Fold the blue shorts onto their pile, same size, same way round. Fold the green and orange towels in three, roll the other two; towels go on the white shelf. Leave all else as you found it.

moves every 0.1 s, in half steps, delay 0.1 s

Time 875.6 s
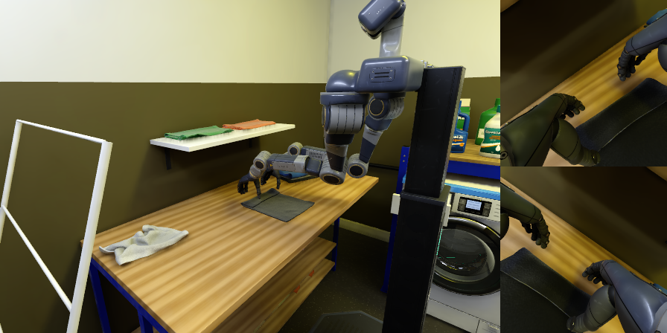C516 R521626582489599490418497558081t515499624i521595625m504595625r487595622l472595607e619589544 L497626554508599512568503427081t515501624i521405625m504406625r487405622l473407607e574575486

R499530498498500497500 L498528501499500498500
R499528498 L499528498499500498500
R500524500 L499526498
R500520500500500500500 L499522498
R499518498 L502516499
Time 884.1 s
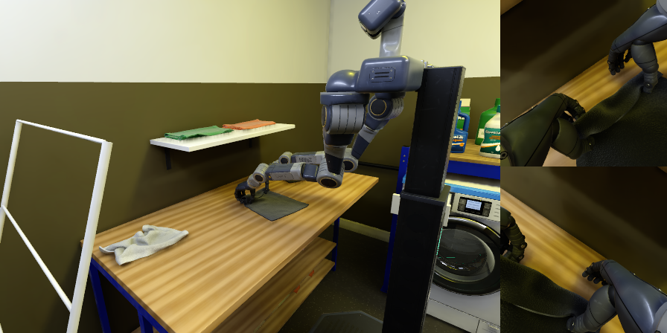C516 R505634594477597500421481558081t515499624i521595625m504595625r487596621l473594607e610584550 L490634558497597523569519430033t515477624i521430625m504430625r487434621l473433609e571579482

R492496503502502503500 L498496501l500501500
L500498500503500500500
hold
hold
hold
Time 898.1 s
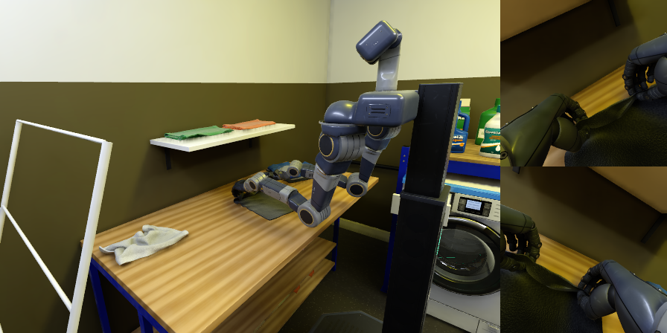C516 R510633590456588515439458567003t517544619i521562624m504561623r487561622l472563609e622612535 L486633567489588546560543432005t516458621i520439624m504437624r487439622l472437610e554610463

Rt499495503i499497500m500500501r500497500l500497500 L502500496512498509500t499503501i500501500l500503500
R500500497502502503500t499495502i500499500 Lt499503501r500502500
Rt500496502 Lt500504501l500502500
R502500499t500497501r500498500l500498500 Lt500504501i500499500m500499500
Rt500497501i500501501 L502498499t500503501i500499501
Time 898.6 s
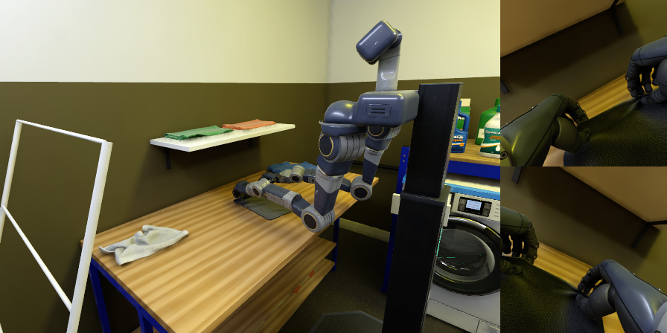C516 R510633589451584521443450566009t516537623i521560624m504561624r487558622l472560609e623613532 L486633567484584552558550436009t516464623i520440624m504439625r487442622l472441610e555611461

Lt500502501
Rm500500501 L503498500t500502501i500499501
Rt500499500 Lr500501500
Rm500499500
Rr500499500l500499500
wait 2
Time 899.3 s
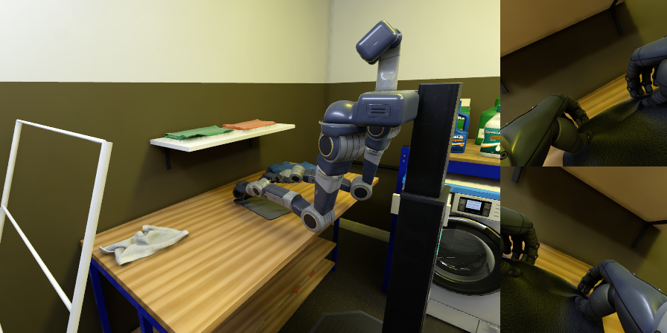C516 R510633589451585521443451566012t515534624i521561625m504561625r487556622l472557609e623613532 L486633567484584552558550436014t515467624i521438625m504438625r487443622l472441610e555611461

R502494499498498497500t500498500i500501500m500501500r500501500l500501500 L500494500498500497500t500501500r500499500l500499500
R500492500492496493500t500494500i500505500m500505500r500508500l500508500 L500490500492502493500t500505500i500496500m500496500r500493500l500494500
R500488500489496488500t500490500i500509500m500509500r500509500l500513500 L500488500486504491500t500509500i500492500m500492500r501491499l501491500
R498488501485496484500t500491500i500509500m500509500r500513500 L500488500482504489500t500509501i500492500m500492501r501491499l501490500
R497490502483496480500r500510500l501509500 L500488503479506485500t500506500r500491500l500491500
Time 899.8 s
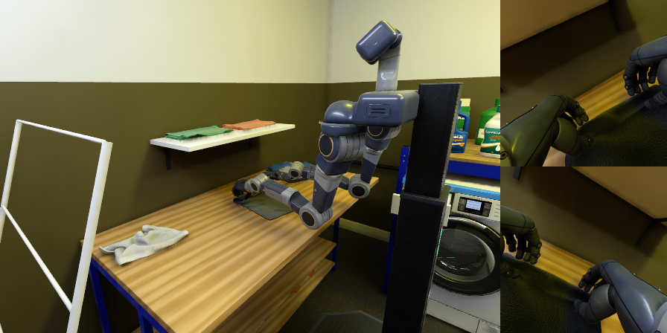C516 R510631589458590513437461568029t515525624i521569625m504569625r487566622l472569610e620611538 L486631567491589544560540431029t515475624i521431625m504431625r488434621l473432610e553609465

R497492502483494480500e475476551 L498492504478506484500
R494494505483494480500t500499501 L495494506478506484500m500499500
R493496510483494480500t500499501 L492496509478506484500
R490496510483494480500 L490496510479506485500
R490494510484496482500 L490496510482504486500
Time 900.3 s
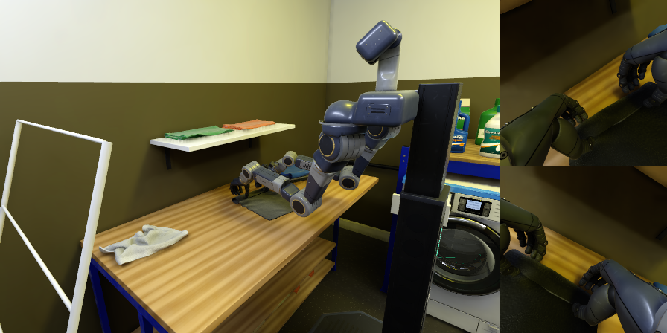C516 R509631591476597495428486568034t515522625i521571625m504571625r487572622l473574610e612604550 L485630569508597524560515421034t515478624i521429625m504429626r487428622l472427610e545601477

R492496509488496487500 L493496510487504490500
R494496505491496492500 L495496506490504493500
L498498501
R500498500499500498500
hold
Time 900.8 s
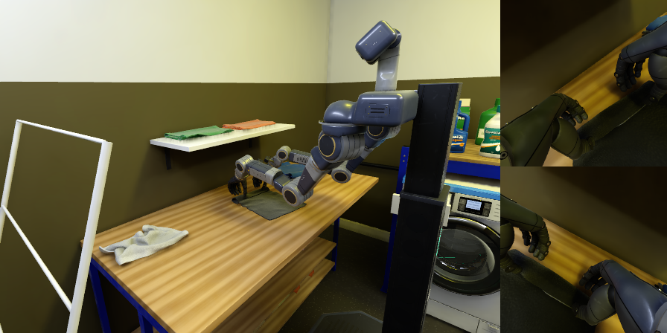C516 R507630592483598487426496567034t515522625i521571625m504571625r487572622l473574610e608599555 L483630570514598516559505419034t515478624i521429625m504429626r487428622l472427610e541595482

hold
R500500497t500503500i500497500m500497500r500497500l500497500 L500502500499500498500t500497500i500502500m500503500r500503500l500502500
R500504500499500498500t500508499m500499500 L498504501498500497500t500493499i500504499m500502499
R500508500498500497500t500502500m500498500l500499500 L498506501496500498500t500498500i500502500m500502500r500502500
R498508501496498495500t501509498i500496499m500498500l500499500 L498510501495502496500t500493499i500504499m500503499
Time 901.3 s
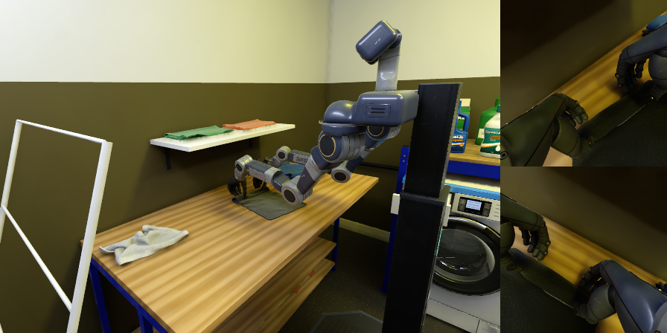C516 R507632593485598486426498567027t515527624i521568625m504570625r487569622l473571610e607599555 L483631570515598514559502419027t515473624i521432625m504431625r487431622l472428610e540594483

R498510501496498495500t500498500i500500501m500499500 L498512504495502496500t500502500i500499500m500499500
R498512501496498495500i500501500 L496512505494502495500t500502500m500499500
R500512500495498494500 L497510502494502495500t500504501
R498510501496500495500 L497510500495500496500t500501500r500502500l500503500
R500508500496500498500 L498508501496500498500t501491498i500504499m500502499r500505500l500505500
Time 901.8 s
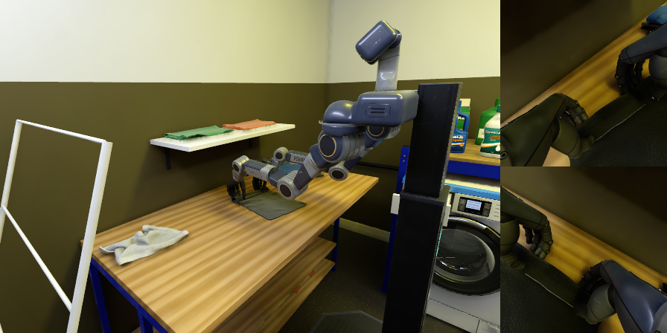C516 R507635593490598482425505566028t515526624i521568625m504569625r487569622l473571610e604596557 L482635572520598508557495418029t515475624i521431625m504431625r487431622l472429610e536590486

R500506497496500498500 L498506501t501482495i500509498m500505499
R502502499499500498500 L500502500499502498500t502480494i500510497m500505498
Lt501488496i500507498m500504499r500502500l500502500
L502500496500500500500t500500501i500502500m500502500r500502500l500503500
Lt499508503i500498501m500500501r500502500
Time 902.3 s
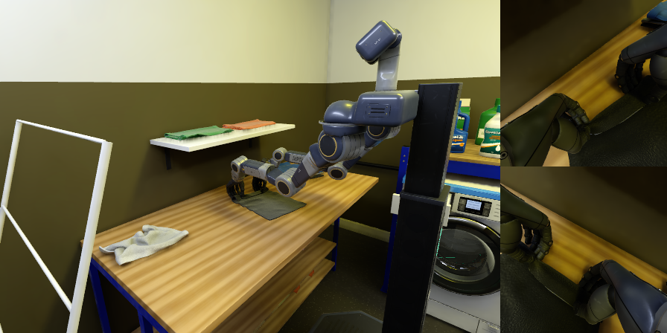C516 R507636593491598480425507566028t515525624i521568625m504569625r487569622l473571610e603596557 L482636572521598506557493418006t517458620i521439623m504436624r488437621l472435610e535588486

Lt499508503i500499501r500502500l501503500
Lt499507503i500498501r500503500
Lr500502500
Rt500504500i500496500m500496500r500495500l500495500 Lt500499500i500502500m500501500
Lt500494498i500504499m500503500r500501500l500501500
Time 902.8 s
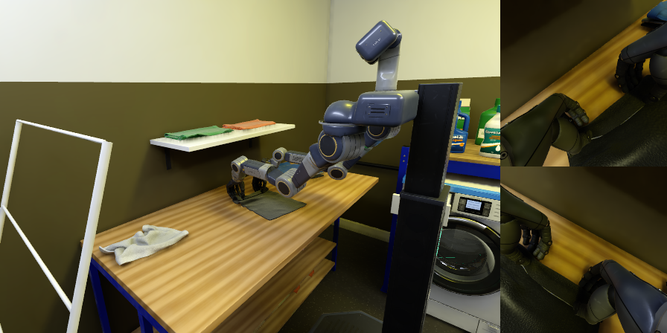C516 R507636593491598480425507566026t515526624i521567625m504568625r487568622l473569610e603596557 L482636572521598506557493418013t516465623i521438624m504436624r488440621l473438610e535588486

Rt500504500i500496500m500496500r500495500l500495500 Lt500492498i500505499
Rt499504500i500496500m500496500r500495500l500494500 Lt500492497i500504499m500503499l500501500
R499500498t499504500i500496500m500496500r500495500l500494500 Lt500493498i500504499m500503499r500501500l500502500
Rt499505500i500496500m500495500r500495500l500494499 Li500504499r500502500
Rt500505500i500496500m500495500r500494500l500494499
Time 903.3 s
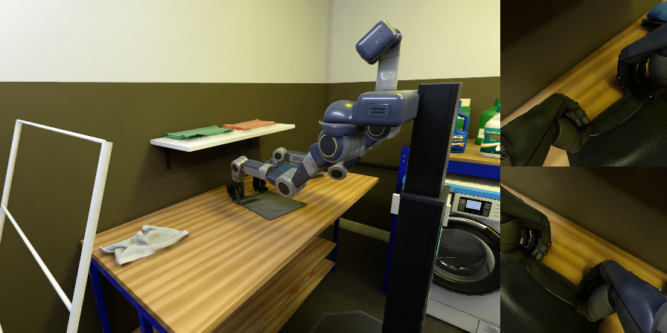C516 R506636593491598480425507566016t515530625i521561625m504561625r487559622l472560609e603596557 L482636572521598506557493418004t516459621i521441624m504440624r488442621l473440610e535588486

Rt500506500i500496500m500495500r500494500l500494500 Lt501494498i500505499m500502500l500501500
Rt500507499i500495500m500495500r500494500 Lt501493498m500503500r500501500
R502500499t500508499i500495500m500495500r500494500l500495500 Li500506498l500501500
Rt500508499i500495500m500495500r500494500l500494500 Lt501491497i499507498m500503499r500502500l500502500
Ri500494500m500494500r500495499 Lt501490497m500504499
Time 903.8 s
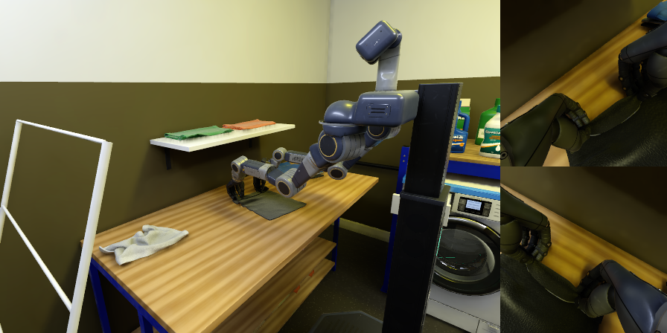C516 R506636593491598480425507566005t515535625i521555626m504554626r487550622l472551609e603596557 L482636572521598507557493418003t516459622i521441624m504441624r488443621l473442610e535588486

Rt500503499i500494499m500494499 Lt501490496i499508498
Ri500492498m500493499 Lt501489496i500509498m500504499r500501500
Rt501516495i499492497m501495497 Lt501488495i500510497m500505498r500501500l500501500
Rt502528490i498488495m501494496 Lt501486495r500502500l500502500
Rt503536485i498484492m501492494 Lt502483493i499512496m500506498
hold
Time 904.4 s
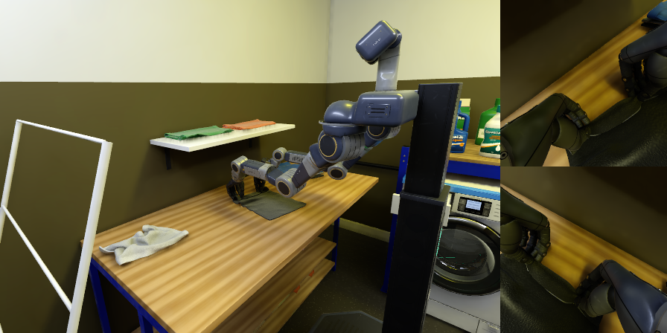C516 R506636593491598480425506566002t515536625i520552626m504552626r487547621l472549609e603596557 L482636572521598507557493418002t516458622i521442625m504442624r488446622l472444610e535588486

Lt502482492i499513495m501506498r500501500
Lt502480491i499514495m501507498r500501500l500501500
Lt503478490i499515494m501507497
Lm500508497r500501500
Li500516494r500501500l500501500
hold
Lt503477490r500501500
Lt503477489l500501500
Lr500501500
Li499517493m501508496
hold
R502500499501500502500 L502500499501500502500
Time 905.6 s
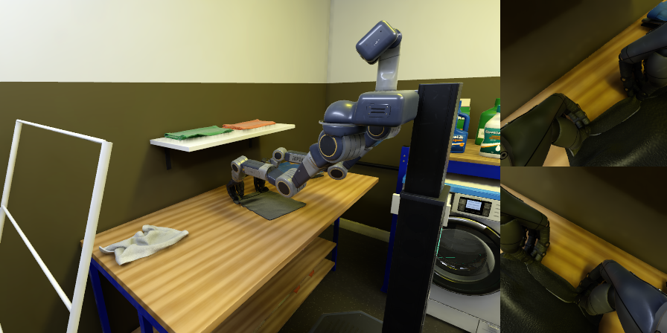C516 R506636593491598480425506566001t516537625i522553626m504553626r487547621l472549609e603596557 L482636572521598507557493418000t515458623i520442626m504443625r487449622l472447610e535588486

R503496498505500504500 L502496496505498504500t503477489
R505492496509502508500 L502492493510496507500
R504488495512504513500 L502486493516496511500
R505482496515504516500 L504482492518496514500
R506480495516506518500 L506480491519494516500
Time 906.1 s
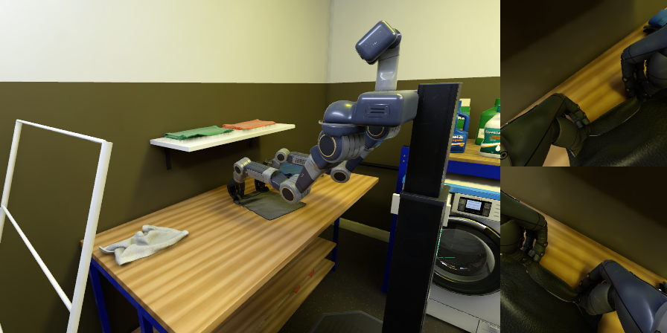C516 R507633593481598489427494568001t516537625i522553626m504553626r487547621l472549609e608600554 L482633571513598518559507420000t515458623i519442626m504443625r488449622l472447610e540595482

R507482492516506518500 L508480491521494515500
R508482491516504518500 L507480490521494515500
R507482490516504518500 L507482490521496515500
R509482488516506518500 L509484488520496513500
R509484488514504515500 L509486488516496511500
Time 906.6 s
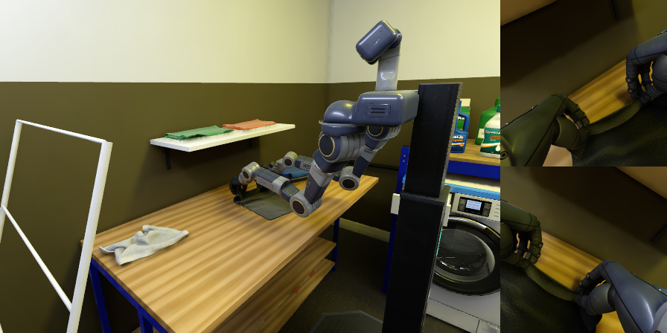C516 R508628592465593505433471569001t516538625i522554626m504553626r487547621l472549609e616608545 L483628570498593536560530426000t515458623i519442626m504443625r488449622l472447610e548604472

R508488491510502510500 L507488492512496509500
R505494494506502508500 L504492495508498507500
hold
hold
R500498500
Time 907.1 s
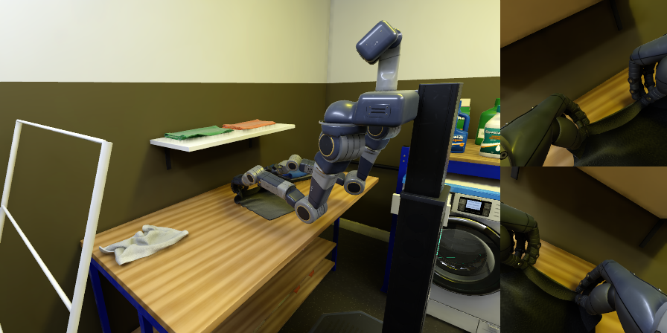C516 R509627591459591511436464568001t516538625i522554626m504553626r487547621l472549609e618610541 L484627569493591542560537429000t515457623i519442626m504443625r488449622l472447610e551607469

hold
hold
hold
R505500494505502504500 L505500494504498502500
R510502490509502508500 L507502490509496506500
R515504486511504512500 L511504484514496509500
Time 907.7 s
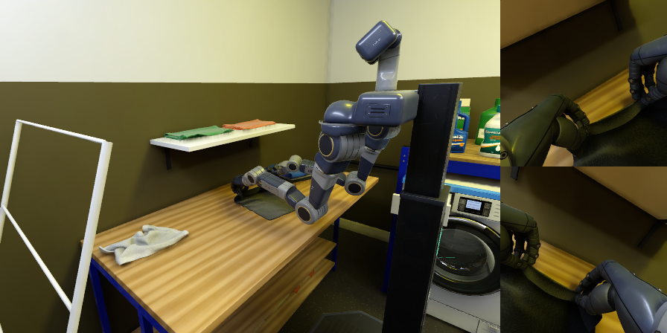C516 R510627590457589514438460567001t516538625i522554626m504553626r487547621l472549609e620611539 L485627568491589544560541431000t515457623i519441626m504443625r488449622l472447610e552608467

R516506485514506515500 L513506480518496511500
R517508483516504518500 L515510479518496514500
R517512483516504518500 L516512481518496514500
R515514484515506516500 L516514481517494513500
R515516484512504513500 L514516482516494511500
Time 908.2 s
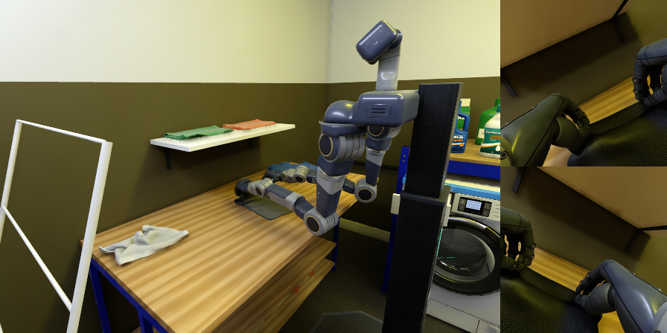C516 R513630587445579528449442563001t516538625i522554626m504554626r487547621l472549609e627615525 L488630564479579558557558442000t515457622i519441626m504443625r488449622l472447610e558613455

R516514485511504512500 L513516483516496511500
R515514484511504512500 L514514482513498510500
R514512482509502508500 L514510482509498508500
R515508484506502505500 L514506485506498505500
R513502488504502505500t503530486 L513504488504498502500
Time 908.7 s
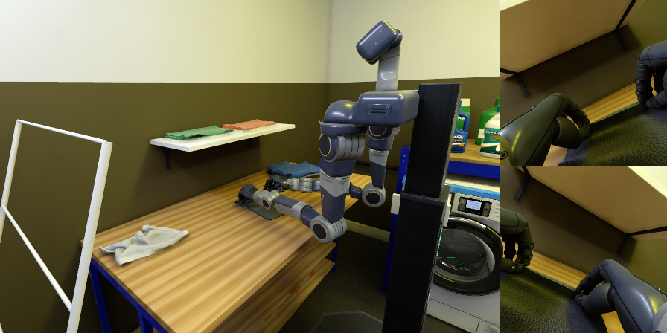C516 R517633582439571535456433559001t516538625i522554626m504554626r487547621l472549609e631616517 L491633560471570565553568450000t515457622i519441626m504443625r488449622l472447610e562615448

R508500491502500503500 L509502488504498502500m500509496
R505500496
R503500498501500502500 L500500497
hold
hold
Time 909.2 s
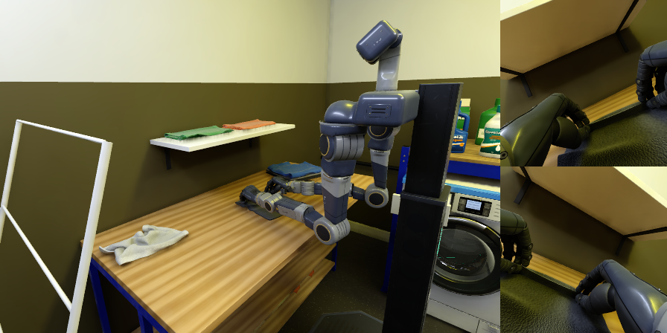C516 R518633581438569536457431558001t516539625i522554626m504554626r487547621l472549609e633616516 L492633559470569566553570452000t515457622i519441626m503443625r488449622l472447610e563615446

hold
hold
R503498500498500497500t503529487i498482493m501490495r500501501l500501500 L502498499496502498500t503479490i501517493m501508496
R503496500495500494500t501516493i499492496m500498497r500508501l498508501 L503498498494502495500t502491495i501508496m501501498r500493501l499494500
R504494499493498490500t499496499i498508499m500510499r499518502l498516501 L504494495490502493500t500510501i501495499m500491500r500489500l499486500
R505494496489496488500t499485499i498518500m499516499r500517500l500521500 L505492494487504490500t499520502i500488500m500487500r500485500l500485500
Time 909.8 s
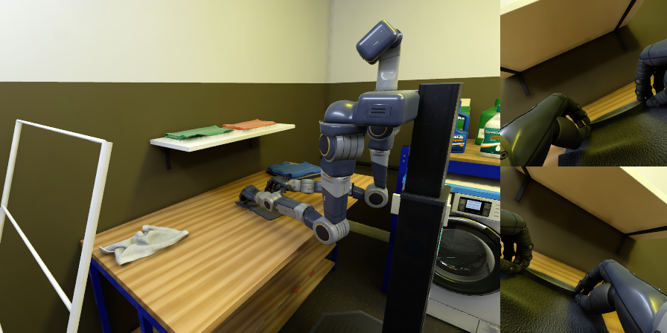C516 R518633581441573533454435560003t516539624i522556626m504558626r487556623l470557610e632616516 L493633558473573563554565447003t516458622i521441625m504440625r487443622l471441610e563615447

R506492495486496485500t499482500i499517499m500515499r501516500l501513499 L505492494484504489500t498522502i500487500m500488500r500490499l501487500
R506490491487496482500i499510500m500509500r501509499l501507499 L505492494483504487500t499513501i500492500r500490500l501492499
R507490490485494484500t500495500i499502499m500502500l501505499 L510490493483504487500t500504500m500498500
R507490490486494485500 L510488490483504487500l500498500
R506488491486494485500t500501500 L508486491483506487500
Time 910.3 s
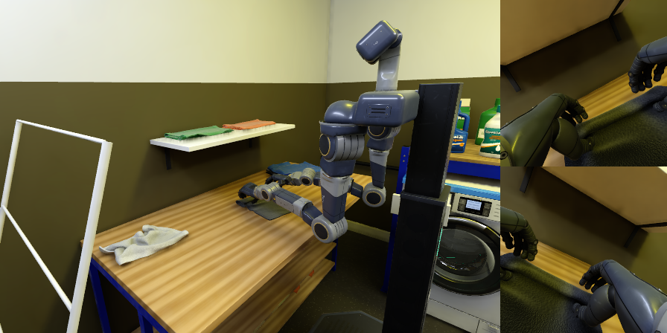C516 R521632579451585520443451566035t515521624i521571625m504571625r488572622l472573609e631616519 L495632556485584551559549436035t515478624i521428625m504428625r487429622l472427609e562614449

R504486495485496484500 L505486496483506487500e497494532
R499486498485496484500 L500486500483504487500
R497484502486496485500 L498484504483504487500
R495482506486496485500 L495482506483504487500
R493482508486496485500 L493484508483504487500
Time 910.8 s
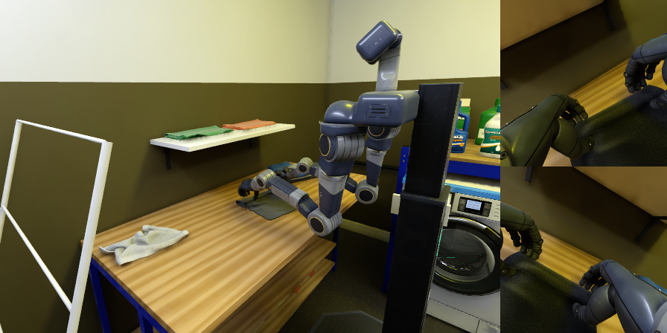C516 R520628579464593506434470569034t515522624i521571625m504571625r488572622l472574609e624614528 L495628556498593537561531427035t515478624i521428625m504429625r487428622l472426609e559612460

R492486509485494484500 L492486509482504489500
R492488509486494485500 L492488509482506489500
R490492510488496487500 L491492512487504490500
R490496510490498487500e474482542 L491498512488504491500
R490498513492498489500 L490500513488504491500
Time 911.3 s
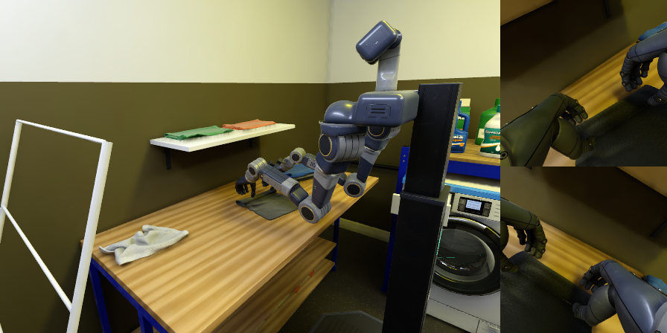C516 R518626581477597493428488568034t515522624i521571625m504571625r488572622l472574609e616610539 L493626559509597523560513421035t515478624i521428625m504429625r487428622l472426609e553606472

R488500514493498490500 L488498514490502493500
R485500514491496492500 L486498515491502494500
R485500514491498492500 L486500515491502494500
R490500513495498494500 L488500511494502495500
R492498509496498495500 L493498508495502496500
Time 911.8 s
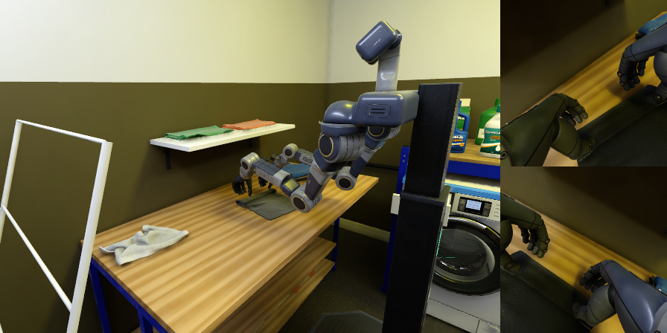C516 R515626585486598486426499567034t515522624i521571625m504571625r488572622l472574609e609605547 L489626563516598514558502419035t515478624i521428625m504429625r487428622l472426609e547599480

L497498502
R500498500
hold
hold
Ri501501501
Rt515507501i501512501m500505502r500501500
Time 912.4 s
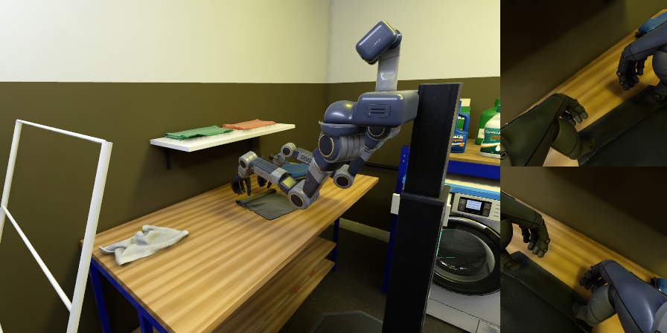C516 R514626586487598485426500567034t515522624i521572625m504571625r488572622l472574609e608604548 L489626563516598512558501419035t515478624i521428625m504429625r487428622l472426609e546598481

Rt539524493i502533497m500523504r499512502l499504500
Rt549544478i504555484m500556495r497539498l495517498
Rt534557462i504552476m500569479r496556487l491531490
Rt501559456m501552474r496554476l490538481
Rt485539471i502512489r498532479l494529481
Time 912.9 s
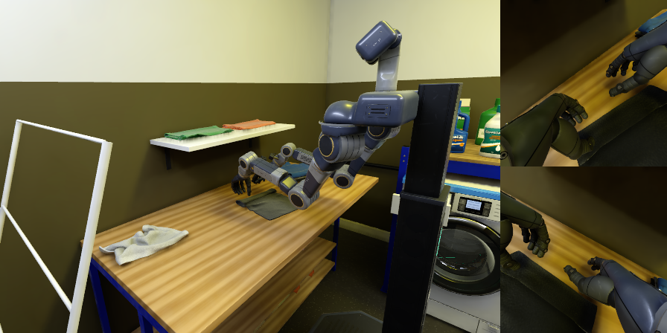C516 R514626586487598485426500567040t571586586i526636605m504646610r483631611l463607599e608604548 L489626563516598512558501419035t515478624i521428625m504429625r487428622l472426609e546598481

Rt487517488i501507492
Rt494504498m500503497r500504495l499505494
Rt498501500l499502497
Lt515493501i500488501m500495502r500499500
Ri500501500m500500499 Lt539475493i502467497m500478504r499488502l499496500
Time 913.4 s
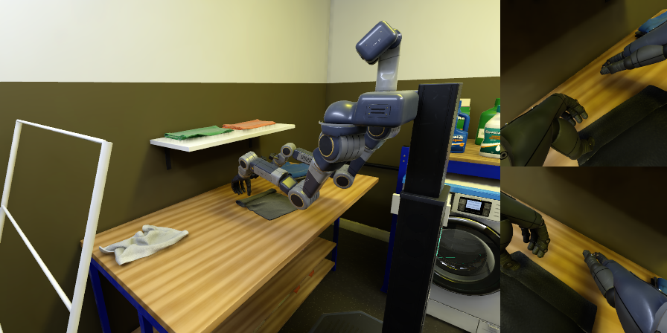C516 R514626586487598485426500567030t556604575i527643597m505654602r482644598l460622585e608604548 L489626563516598512558501419036t519477625i521425626m504427626r487428622l472426609e546598481

Rm500499500 Lt549456478i504447485m500445495r497461498l495482497
Lt534442462i505446473m500431479r496444487l491466488
Lt501441456i503465477m501448475r496446476l490461480
Lm501476482r498468479l494472480
Rm500501500 Lt488484489i501494494
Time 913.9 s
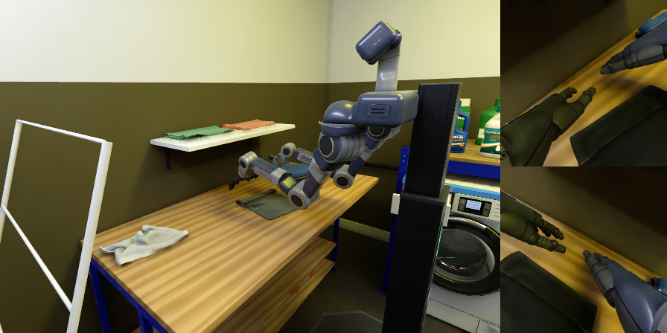C516 R514626586487598485426500567029t556604575i527644597m505653602r482645598l460622585e608604548 L489626563516598512558501419031t563400576i526359599m504350606r482359603l461382591e546598481

Lt492497500m500497496r500496495l499495494
Lt497499500
R505504494504500502500m500500499 L505504494502500503500
R510510487508498504500m500501498 L509510488503502508500
R516514481512496506500m500499500 L515514484506504511500
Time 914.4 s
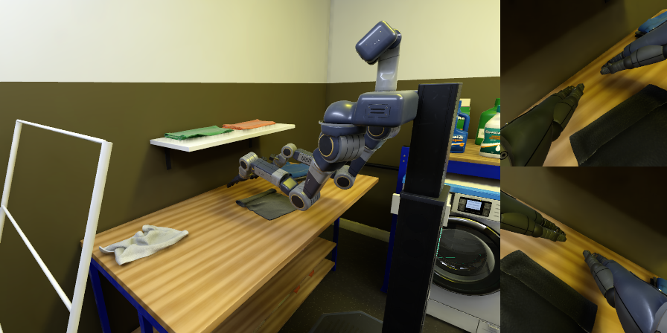C516 R515628585485598487425497566030t556604575i527644597m505654601r482645598l460622585e610606546 L489628562514598513558503418030t556396574i527356597m505347602r482355598l460377585e548600479

R517518480516496505500m500499501 L519516481508504514500
R519524479518494507500 L521522482510506517500
R517526480519494509500 L519526481510506517500
R516528481519494509500 L517528483509506518500
R514530482519494506500 L515528484509506518500
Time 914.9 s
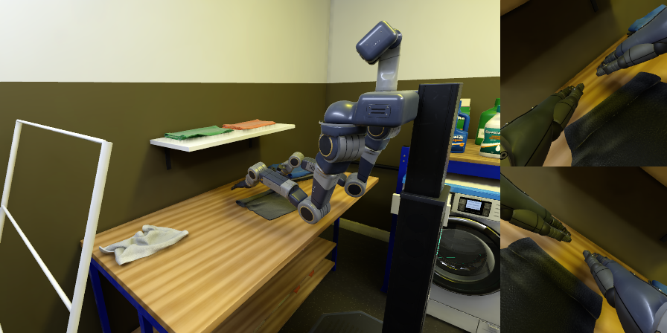C516 R519634580479598503423481561029t556604575i527644597m505653602r482645598l460622585e620612535 L494634558499598522551519416030t556396574i527356597m505347602r482355598l460377585e555609467

R512530486519494506500 L512530486510506517500
R509530488519494509500 L510530490510506517500
R507530490518494507500 L507530492507506517500
R505532494515494506500 L505530496508504514500
R503530498 L503530498506502508500
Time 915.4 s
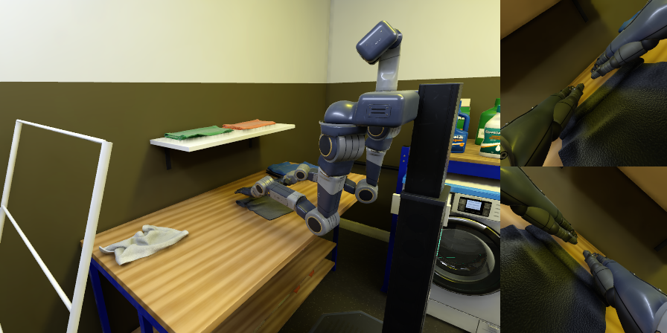C516 R521643578472594518421467552029t556604575i527644597m505653602r482645598l460622585e627615525 L495642556485594530543534416030t556396574i527356597m505347602r482355598l460377585e558613456

R502528499503500500500 L502528499
R500522500 L499522498
R500516497 L500516497
R502508499 L502508499
L502502499
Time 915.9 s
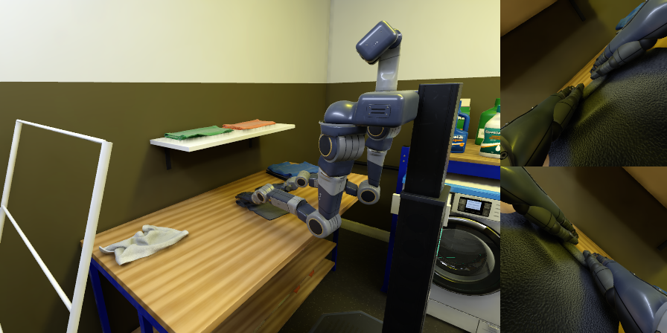C516 R521649578472594519421466551029t556604575i527644597m505653602r482645598l460622585e628615524 L495648556484594531542535416030t556396574i527356597m505347602r482355598l460377585e559613455

R502498499
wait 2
R504498495 L504498495
R505498494 L507498492
R508498491 L508498491
R512498489 L510498490
